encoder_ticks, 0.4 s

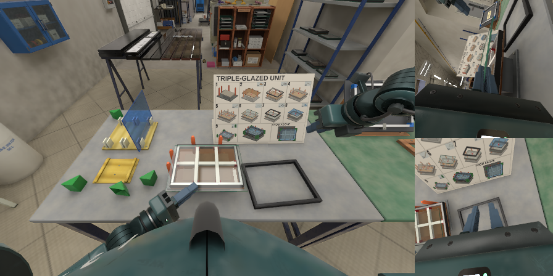R joints 86 81 -79 127 -109 74 48, 449 -328 250, 53 1 -85, 1 -100 -1, 22. L joints -19 40 -36 127 -164 -3 -89, 324 42 121, 66 -75 0, 0 0 -100, 4. Torso joints 468. Base. Head 0 45. Camera 111 -1 549, 71 0 -71, 0 -100 0
3025,2968,1155,3493,808,2890,2595,22,1832,2503,1635,3498,187,2013,1035,4,468,0,0,2048,2047,2559

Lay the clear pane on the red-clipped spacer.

3025,2967,1155,3494,808,2891,2596,22,1830,2497,1636,3489,187,2006,1034,0,468,0,0,2048,2047,2559
